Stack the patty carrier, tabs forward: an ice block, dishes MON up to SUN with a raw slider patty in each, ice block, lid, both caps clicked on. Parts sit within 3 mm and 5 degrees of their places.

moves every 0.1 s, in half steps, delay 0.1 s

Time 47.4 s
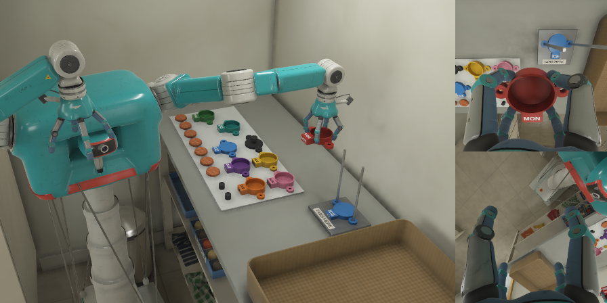C532 R413648502500600501589500545126t500427623i572500623m500572623r428500623e353628482 L579691584500600500590500457070t500541623i541500623m500458623r458500623e510638562

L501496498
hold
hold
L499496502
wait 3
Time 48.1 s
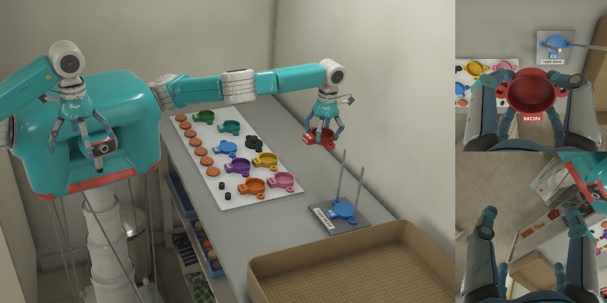C532 R413648502500600500589500545126t500427623i572500623m500572623r428500623e353628482 L580690584500600500590500457070t500541623i541500623m500458623r458500623e510638562

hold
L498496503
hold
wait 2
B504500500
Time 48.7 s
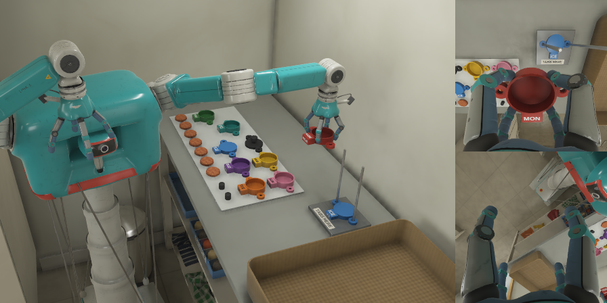C532 R413648502500600500589500545126t500427623i572500623m500572623r428500623e353628482 L580690584500600500590500457070t500541623i541500623m500458623r458500623e510638562

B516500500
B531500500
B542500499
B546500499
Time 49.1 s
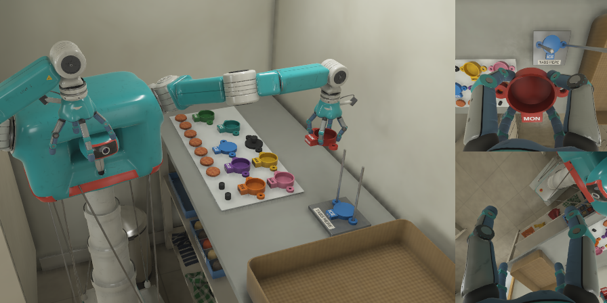C532 R417648495500600500589500545126t500427623i572500623m500572623r428500623e358628471 L584690576500600500590500457070t500541623i541500623m500458623r458500623e516638552

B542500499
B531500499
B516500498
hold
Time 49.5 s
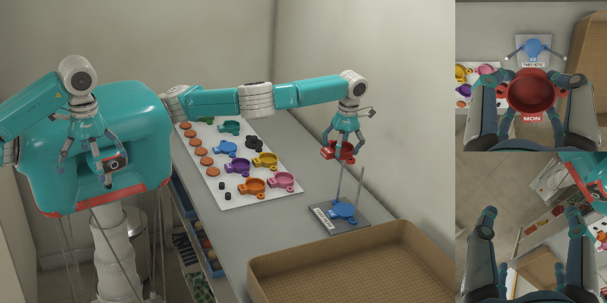C532 R425648480500600501589500545126t500427623i572500623m500572623r428500623e364628459 L591691561500600500590500457070t500541623i541500623m500458623r458500623e522638540

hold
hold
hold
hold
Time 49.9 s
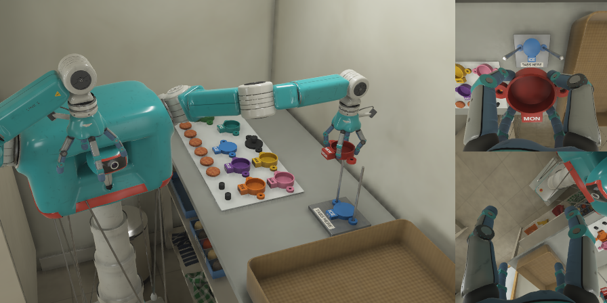C532 R424648480500600500589500545126t500427623i572500623m500572623r428500623e364628459 L591690562500600500590500457070t500541623i541500623m500458623r458500623e522638540

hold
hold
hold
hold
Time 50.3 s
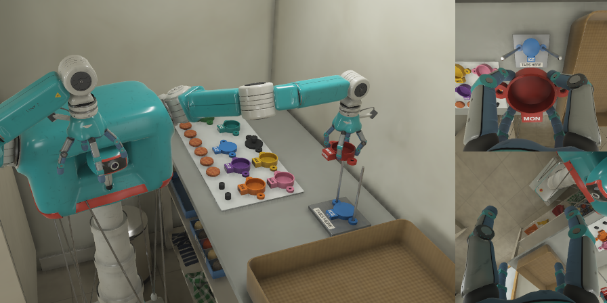C532 R424648480500600500589500545126t500427623i572500623m500572623r428500623e364628459 L591690561500600500590500456070t500541623i541500623m500458623r458500623e522638540

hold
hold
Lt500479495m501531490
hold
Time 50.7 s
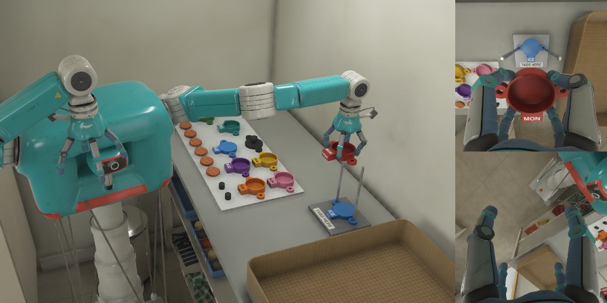C532 R424648480500600500589500545126t500427623i572500623m500572623r428500623e364628459 L591690561500600500590500456070t500541623i541500623m500458623r458500623e522638540

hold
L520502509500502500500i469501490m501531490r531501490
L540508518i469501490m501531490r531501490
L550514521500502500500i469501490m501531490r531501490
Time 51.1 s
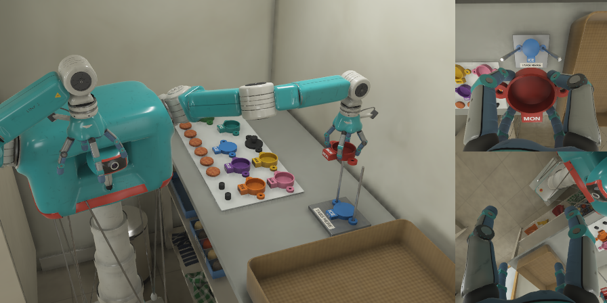C532 R424648480500600501589499545126t500427623i572500623m500572623r428500623e364628459 L593691561500600500590500456070t500541623i541500623m500458623r458500623e523639541

L545516518500504500500i469501490m501531490r531501490
L526518510i469501490m501531490r531501490
L509520505i469501490m501531490r531501490
L501520503i469501490m501531490r531501490
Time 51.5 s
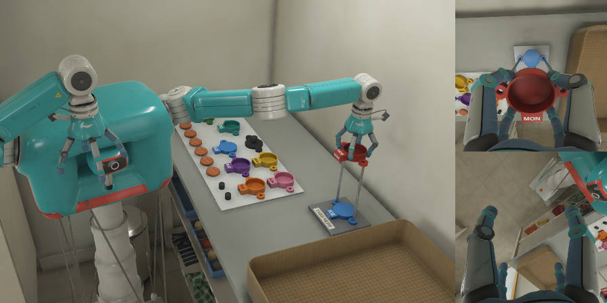C532 R424648480500600500589500545126t500427623i572500623m500572623r428500623e364628459 L602695565500600500589500454070t500541623i541500623m500458623r458500623e531644549

L501526503i469501490m501531490r531501490e499508497
L499546502i469501490m501531490r531501490
L499566502i469501490m501531490r531501490
L500584500i469501490m501531490r531501490
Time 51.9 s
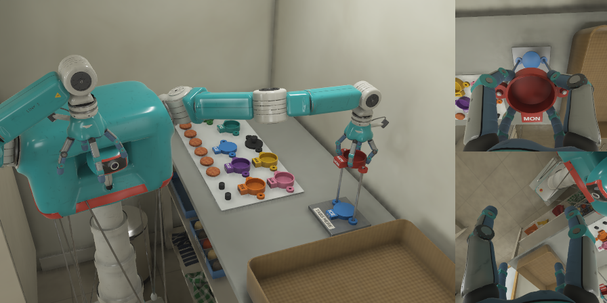C532 R424648480500600500589500545126t500427623i572500623m500572623r428500623e364628459 L602702565500600500589500454070t500541623i541500623m500458623r458500623e532647548

L499594502i469501490m501531490r531501490e507548492
L499598502i469501490m502531490r531501490e505548496
L499598502i469501490m502531490r531501490e509556500
L499598502i469501490m502531490r531501490e510560503
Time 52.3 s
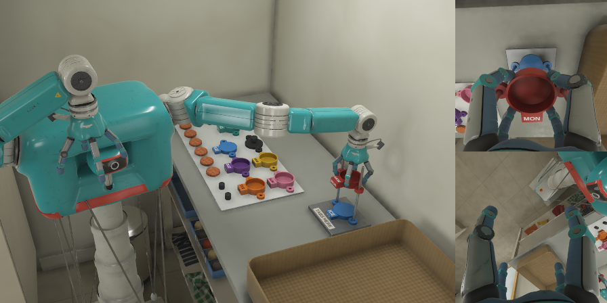C532 R424648480500600500589500545126t500427623i572500623m500572623r428500623e364628459 L602725565500600500589500454070t500541623i541500623m500458623r458500623e534661546

L499594502i469501490m502531490r531501490e504564505
L499578502i469501490m502531490r531501490e504566505
L499558502i469501490m502531490r531501490
L497536501i469501490m502531490r531501490
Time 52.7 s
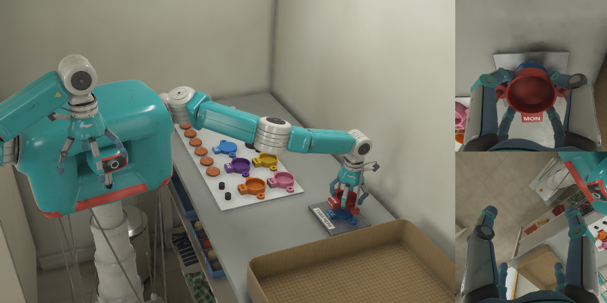C532 R424648480500600500589499545126t500427623i572500623m500572623r428500623e364628459 L603743565500600500589500454070t500541623i541500623m500458623r458500623e534671547

L500516500t500484497i476501494m501524494r524501494
L499506502t500495499i491500499m500508499r508500499e499514502
L499500502t500501500i501500500m500499500r499500500
Lt500502500i502500500m500498500r498500500
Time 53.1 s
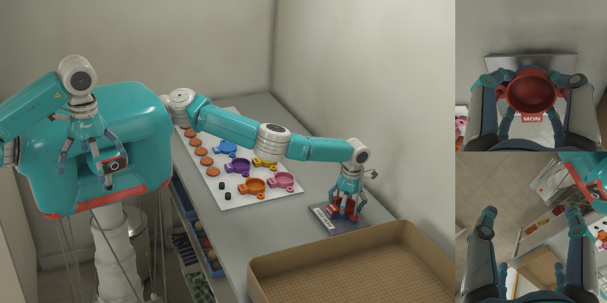C532 R424648480500600500589500545126t500427623i572500623m500572623r428500623e364628459 L602748565500600500589500454071t500542623i542500623m500458623r457500623e534677548

Lt500503500i503500500m500497500r497500500
Lt500504500i503500500m500496500r496500500
Lt500506500i506500500m500494500r494500500
Lt500504500r496500500
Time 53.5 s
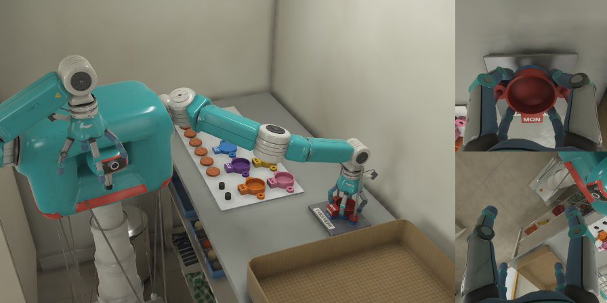C532 R424648480500600500589500545126t500427623i572500623m500572623r428500623e364628459 L602749565500600500589500454078t500546623i545500623m500455623r454500623e534677548

Lm500497500
Lm500499500
hold
hold
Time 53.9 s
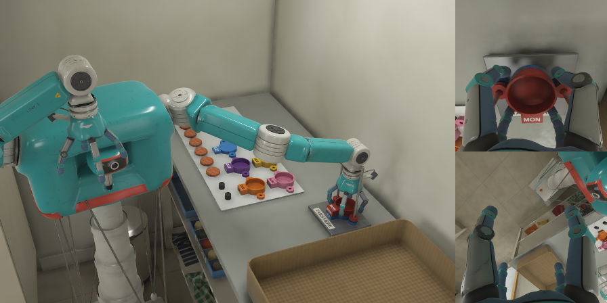C532 R424648480500600500589500545126t500427623i572500623m500572623r428500623e364628459 L602749565500600500589500454086t500549623i550500623m500450623r451500623e534677548

L499470502
L499442502
L500414500
L499398502
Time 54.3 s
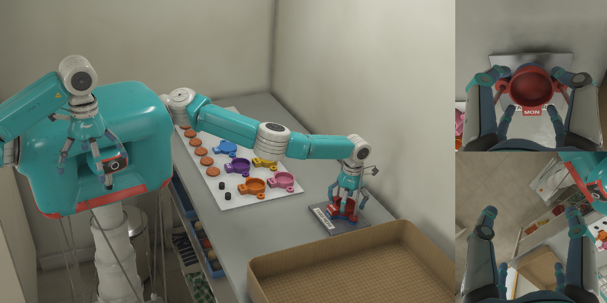C532 R424648480500600500589500545126t500427623i572500623m500572623r428500623e364628459 L603743565500600500589500454086t500549623i550500623m500450623r451500623e534673547

L499390502e496436495
L499388502e494434499
L499388502e495438504
L499390502e495442509
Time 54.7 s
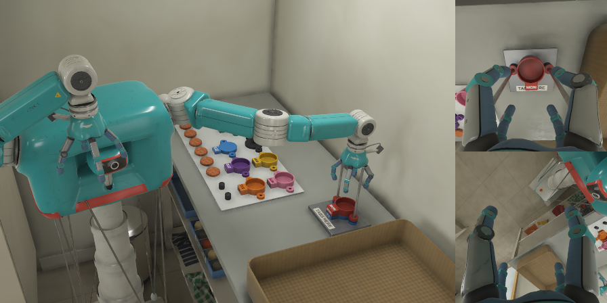C532 R424648480500600500589500545126t500427623i572500623m500572623r428500623e364628459 L602717565500600500589500454086t500549623i550500623m500450623r451500623e532657546

L499388502e495440513
L492394510t500496500i495500500m500504500r505500500
L468422533t500495500i494500500m500505500
L444454556m500505500r505500500
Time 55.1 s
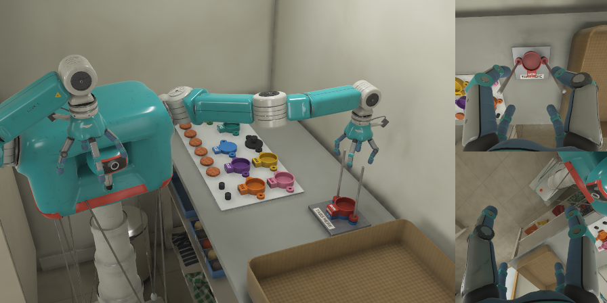C532 R424648480500600500589500545126t500427623i572500623m500572623r428500623e364628459 L602697565500600500589500454084t500549623i549500623m500451623r451500623e532648547

L428478568t500495500i495500500m500505500r505500500
L422494574500498500500t500495500i495500500m500505500r505500500e471472477
L422502578t500499500i499500500m500501500r501500500
L422508578t500494499i490500499m500510499r510500499
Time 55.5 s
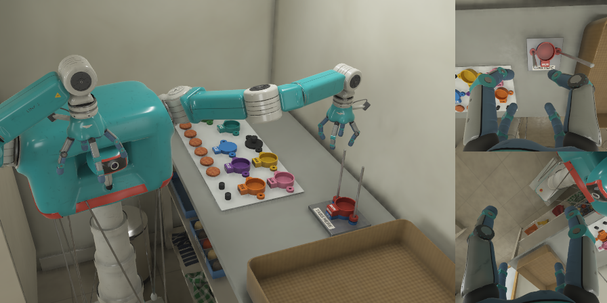C532 R424648480500600501589500545126t500427623i572500623m500572623r428500623e364628459 L586692581500600500589500455071t500542623i542500623m500458623r458500623e524639541

L422512578t500498500i498500500m500503500r502500500
L423518576t500493499i491500499m500509499r509500499e496488503
L424524575500498500500t500501501i502500501m500498501r498500501e501486510
L424528575
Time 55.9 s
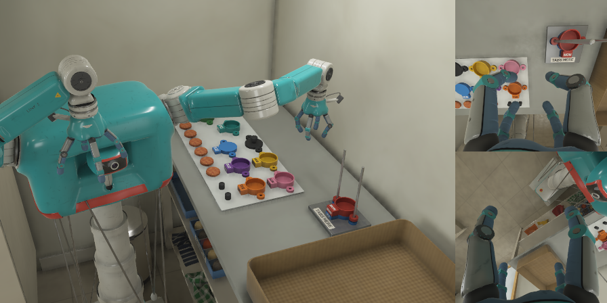C532 R424648480500600501589500545126t500427623i572500623m500572623r428500623e364628459 L569695597500600500589500455059t500537622i536500622m500464623r464500623e523637542

L424528575
L427530574t500501500i502500500m500498500r498500500
L427532574
L427532574e528492548
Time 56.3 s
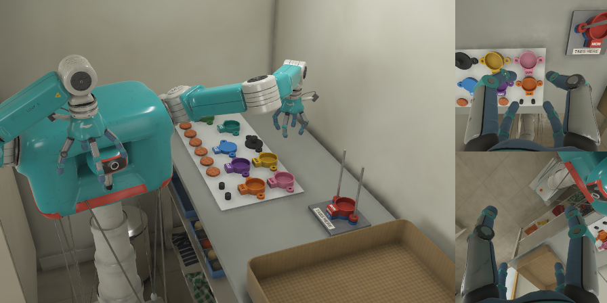C532 R424648480500600501589500545126t500427623i572500623m500572623r428500623e364628459 L553702613500600500590500456066t500540623i539500623m500460623r461500623e527636548

L425530573500498500500e530490558
L425530573e532494566
L427532574
L427532574
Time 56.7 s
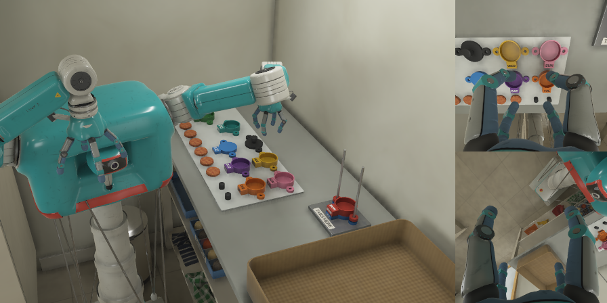C532 R424648480500600501589500545126t500427623i572500623m500572623r428500623e364628459 L537710629501600500590499457066t500540623i539500623m500460623r461500623e534635562

L426532575
L426532575
L425530573
L425530573502498501500
